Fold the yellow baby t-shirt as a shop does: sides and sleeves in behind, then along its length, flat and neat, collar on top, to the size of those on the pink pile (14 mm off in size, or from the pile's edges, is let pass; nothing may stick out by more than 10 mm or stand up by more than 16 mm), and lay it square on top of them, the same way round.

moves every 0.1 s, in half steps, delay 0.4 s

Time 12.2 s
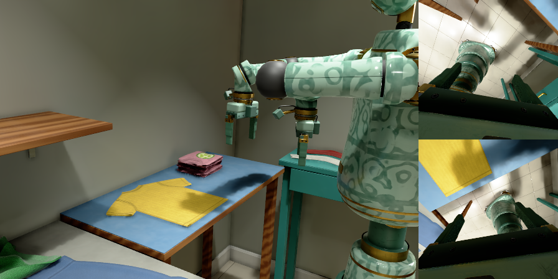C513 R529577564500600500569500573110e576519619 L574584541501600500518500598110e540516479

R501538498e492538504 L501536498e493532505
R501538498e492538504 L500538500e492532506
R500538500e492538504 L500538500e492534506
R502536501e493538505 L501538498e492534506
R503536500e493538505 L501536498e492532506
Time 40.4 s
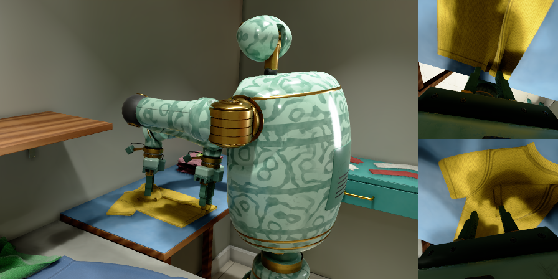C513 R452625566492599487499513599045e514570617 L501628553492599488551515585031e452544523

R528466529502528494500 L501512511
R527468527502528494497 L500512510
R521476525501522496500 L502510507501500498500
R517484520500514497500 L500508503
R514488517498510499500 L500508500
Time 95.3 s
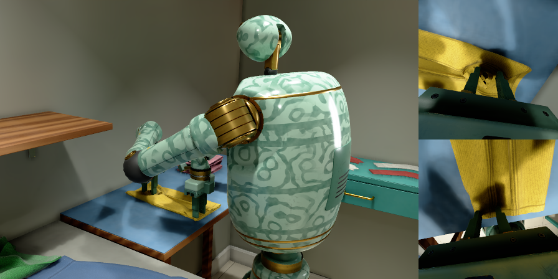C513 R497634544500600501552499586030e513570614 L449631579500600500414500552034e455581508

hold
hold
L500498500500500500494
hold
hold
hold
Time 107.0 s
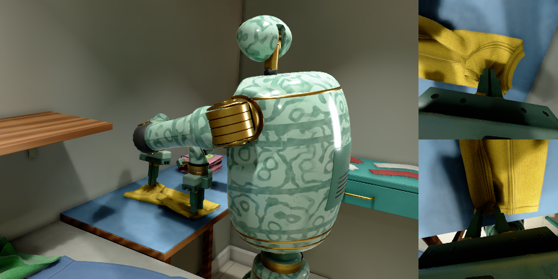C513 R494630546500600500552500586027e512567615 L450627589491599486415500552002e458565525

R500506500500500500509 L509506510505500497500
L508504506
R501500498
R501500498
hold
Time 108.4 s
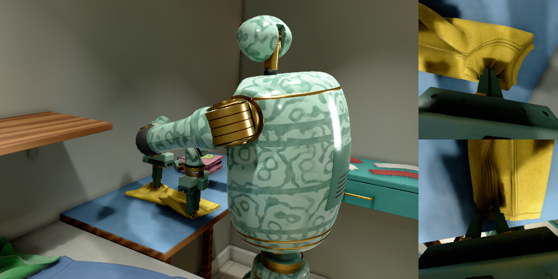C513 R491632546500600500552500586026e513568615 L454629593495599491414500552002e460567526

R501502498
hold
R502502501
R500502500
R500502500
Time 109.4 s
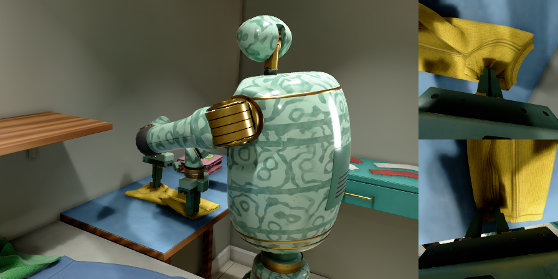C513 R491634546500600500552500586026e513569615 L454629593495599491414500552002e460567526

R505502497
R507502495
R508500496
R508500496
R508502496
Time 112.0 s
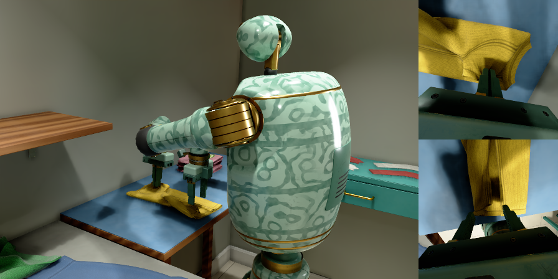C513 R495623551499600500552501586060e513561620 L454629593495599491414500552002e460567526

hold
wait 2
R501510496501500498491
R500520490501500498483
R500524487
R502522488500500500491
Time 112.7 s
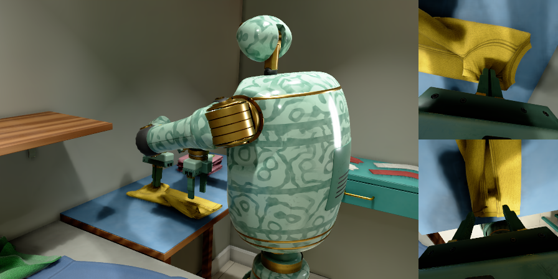C513 R494620554500600500552500586060e514558623 L454629593495599491414500552002e460567526

R502522488
R502522488
R501520493
R500516497
R500514500e507520498
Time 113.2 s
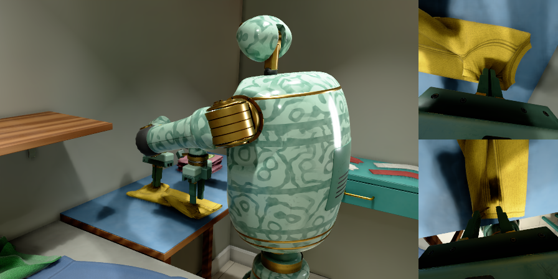C513 R494625552501600500551499586034e513562621 L454629593495599491414500552002e460567526

R500516500
R501516498
R501514498
hold
R500502500
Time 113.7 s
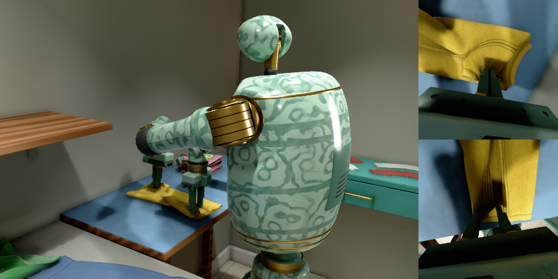C513 R494631550501600500551499586034e514566619 L454629593495599491414500552002e460567526

R500500500500500500494
hold
hold
hold
R500500500500500500495
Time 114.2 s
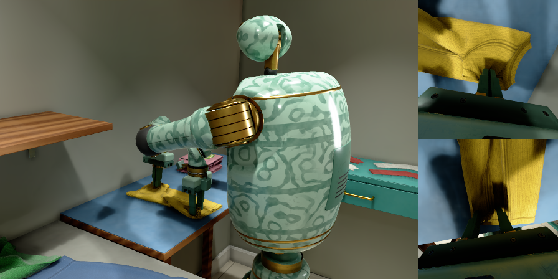C513 R494634550501600500551499586034e515569618 L454629593495599491414500552002e460567526

hold
hold
hold
R501498498500500500495
hold
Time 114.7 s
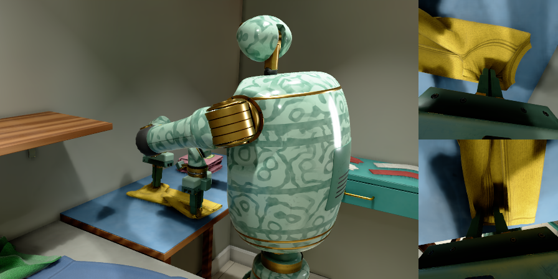C513 R494634550501600500552499586023e515569618 L454629593495599491414500552002e460567526

hold
hold
R502500501500500500495
hold
hold
hold
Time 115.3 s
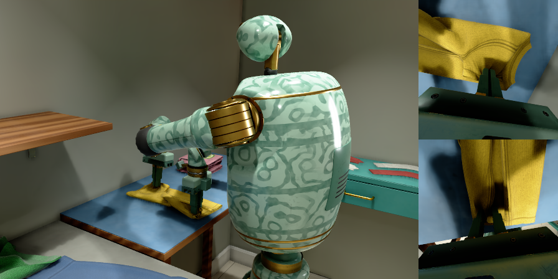C513 R494634550501600500552499586018e515569618 L454629593495599491414500552002e460567526

R501500498500500500493
R501500498500500500493
hold
hold
hold
R500498500
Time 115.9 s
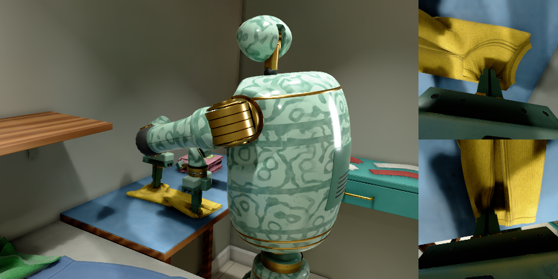C513 R494634550501600500552499586004e515569619 L454629593495599491414500552002e460567526

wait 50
Le503508500
Le510524498
Le517534498
Le521536499
Le524534502
Le524530502
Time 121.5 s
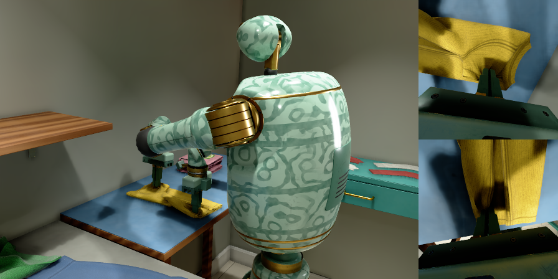C513 R494634550501600500552499586004e515569619 L453629593495599491415500552002e460567526

hold
hold
hold
L500496500500502500500
R501498496 L496490492501512498500
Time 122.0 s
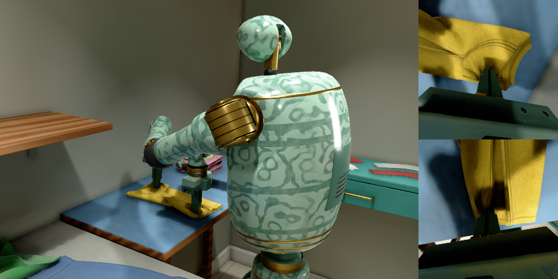C513 R494634550501600500552499586004e515569619 L453629593495599491414500552002e466576526

R502494494 L490484484501524498500
R502492494502500501500 L487480481500528497500
R502492494 L488478483501528496500
R502492494 L488480483501528496500
R502492494 L490480481500530497500
R502492494499500502500 L490480481500530497500
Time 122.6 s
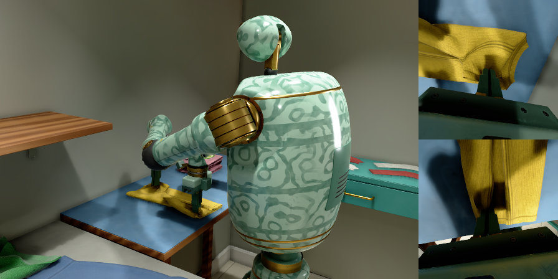C513 R494633550501600500551499586004e515569618 L452627591494600492420500560002e464577524

R502492494 L490480481501528496500
R502492494 L488480483501528496500
R501492493 L487480481501528498500
R499492489 L490484481501528498500
R497492485 L488486480501528498500e491506482
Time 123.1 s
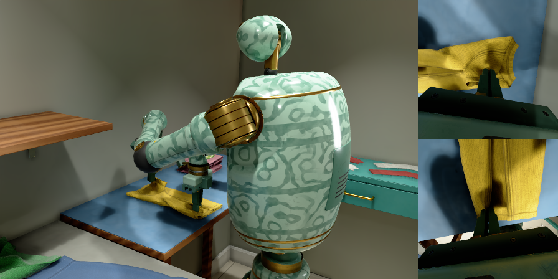C513 R495631548500600500552500586004e513567617 L449622586496600494439502579002e459577518

R496490483 L488488480501528498500
R494490485 L487488479501528498500
R496490486 L487488479503528497500
R496490486 L487488479503528497500
R496490483 L488486480501528498500
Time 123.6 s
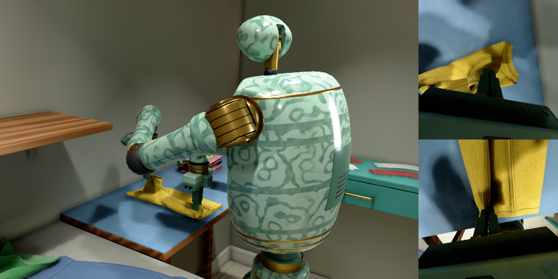C513 R495629546500600500552500586004e512566615 L446617581497600497463502593002e456577513

R496490483 L488486480501528498500
R497490485 L487488479501528498500e482488478
R496492486 L488488480501526498500e482486478
R498494490 L492492488
L498498496500504500500
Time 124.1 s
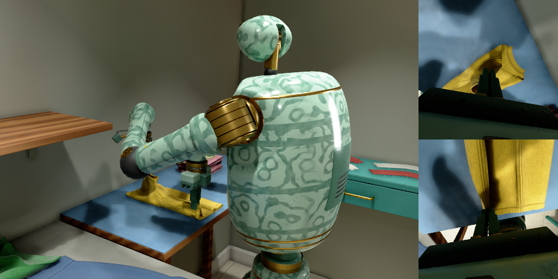C513 R493627541500600500552500586004e509564612 L442614575499600500489500599002e453578507

hold
hold
R500500500
hold
R500502497 L498500496
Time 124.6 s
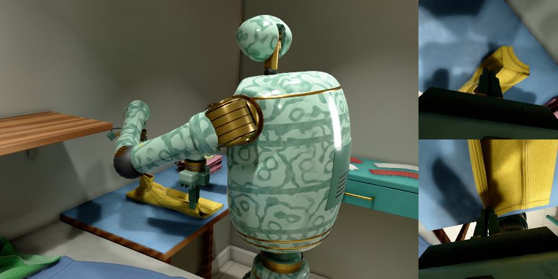C513 R492625538500600500552500586004e508563609 L440612571500600501507499600002e450576502

R498504493 L492506485
R496506489 L486512476
R495506488 L485514474
R495506488 L482512475
R496506486 L485512474
R495506488 L485514474
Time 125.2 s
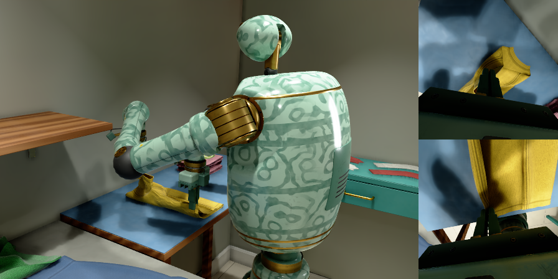C513 R492626538500600500552500586004e507563608 L439612570499600500507500600002e450577501

R495506488 L485514474
R495506488 L485514474
R495506488 L485512474
R495506488 L485514474
R496506489 L487518479498498499500e506518484
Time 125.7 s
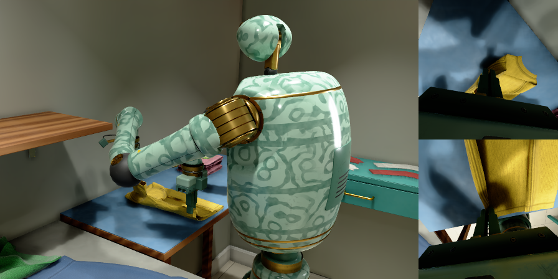C513 R490627534500600500552500586004e506564605 L434616562500600501507499600002e449580494

R498508493 L488520480498494499500e509518486
R498508496 L488522480500494500500
R498506493 L487522479502496501500
R496506492 L489522478500496500500
R496508492 L488522480500494500500
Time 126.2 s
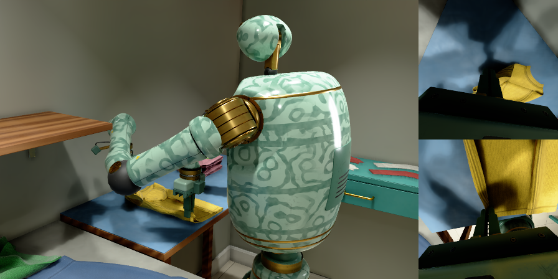C513 R489629531500600500552500586004e506566601 L430621556500600500506500600002e449583489

R498508493 L488522480500494500500
R498506493 L488522480500494500500
R498506493 L488522480500494500500
R498506496 L490516484
L496508492
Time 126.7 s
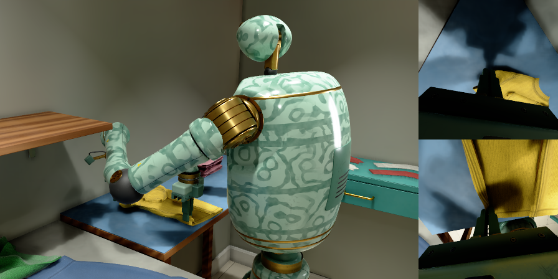C513 R488632530500600500552500586004e506568599 L427627550500600500501500600002e451587484

hold
hold
R501502498 L497502497
R501502498500500500508 L495506496499498502510
R498502496 L494506495
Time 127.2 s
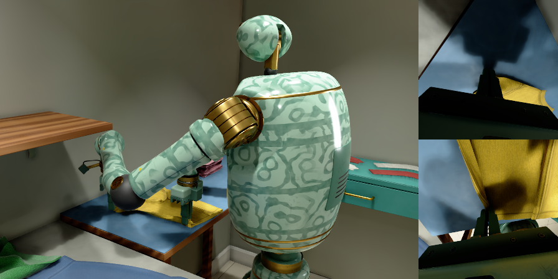C513 R487634528500600500552500586004e506569598 L424632545500600500497500600002e453589481

R496500492500500500512 L493500496500500500512
R495498491 L491498495
R495498491500500500508 L491498495500500500508
R495500491 L493496496
R496498492500500500508 L494494498500500500508
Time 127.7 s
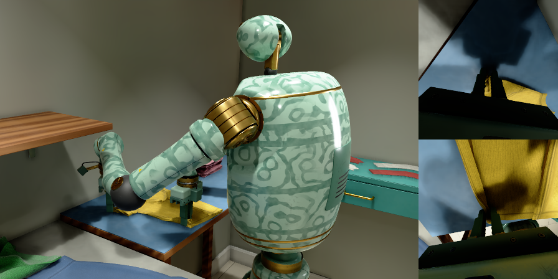C513 R487634528500600500552500586024e506569597 L423633544500600500496500600024e453589480

R496498492 L495496496
R496496492 L497494497
R498486496 L503484500502502501500
R500472500 L507472501502504501500
R501468498 L510468500500504500500
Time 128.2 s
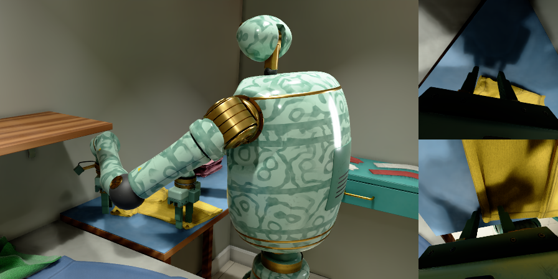C513 R485634525500600500552500586040e505569594 L420633543500600500496500600040e452589480

R502470501500500500506 L512468502500504500503
R501474511e498488512 L519472503500508500500
R502478520500500500507e502492520 L526476503498510499503
R502480523 L530478504498508499500
R502480523500500500507 L530478504500508500504
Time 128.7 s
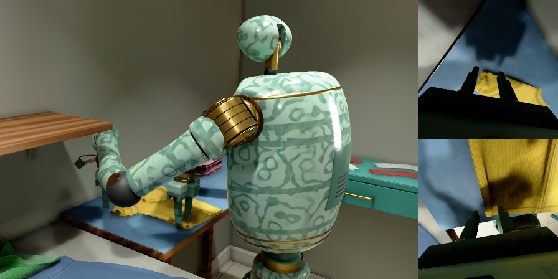C513 R485628524500600500552500586041e504566594 L422627544500600500499500600042e451586479

R502480523 L529480503500510500500
R501482521 L526480503500508500500
R503490513 L517486501500504500500
L507496501
hold
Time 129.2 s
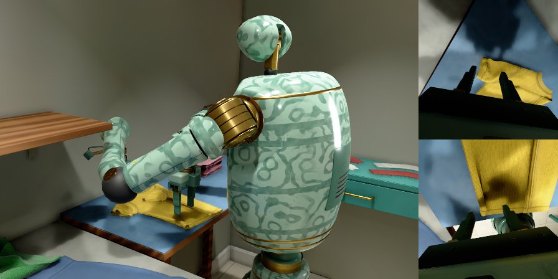C513 R485622530500600500552500586060e504562599 L429620545500600500507500600050e448583478

hold
hold
hold
R502506488500502500491 L504508498500502500494
R505514478500504500482 L505520497500504500488e513522500
R505518475500506500500 L507524495500506500500
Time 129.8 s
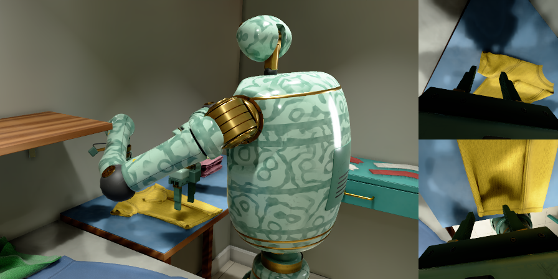C513 R485621532500600500552500586060e504560602 L432618545500600500510500600050e447582478

R505518475500506500492 L507524495500506500494
R505516475500506500500 L505522497500506500500
R505516475500506500500 L505524497
R504514485 L504520498500502500500
R501510496 L503518500
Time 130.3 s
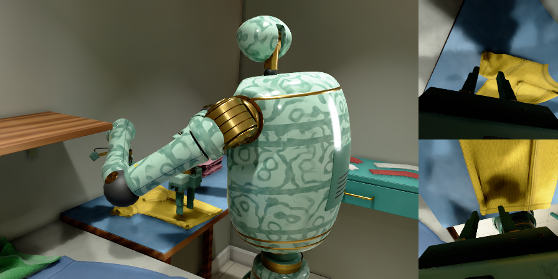C513 R486623528500600500554500584042e504562598 L433622545500600500513500599038e450585477

R500508500 L502516501
R501508498 L500516500
R501510498 L501516498
R500510500 L501514498
L502508501
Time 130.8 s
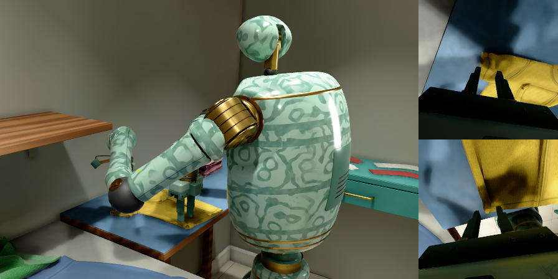C513 R487627524500600500557500582034e503565594 L434628544500600500516500599032e453589477

hold
L501500498
hold
hold
R500504500 L500500500
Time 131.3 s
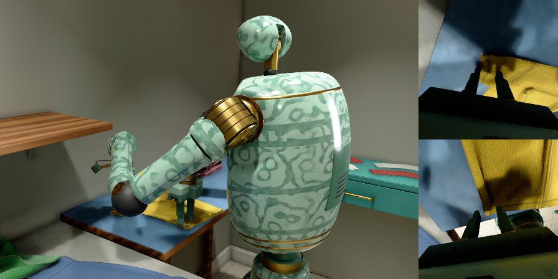C513 R487630524500600500557500582034e504566593 L434632544500600500516500599032e454592477

R500512500 L500502503
R500514500
R498512499 L502502501
R498512499 L502502501
R500512500 L502502501
R500508500 L502500501
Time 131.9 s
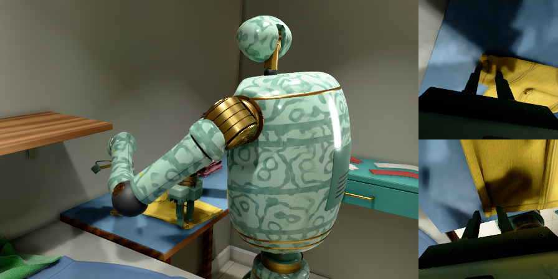C513 R486632524500600500557500582034e504567593 L434633544500600500516500599032e455592477

hold
hold
R503498500500500500495
hold
hold
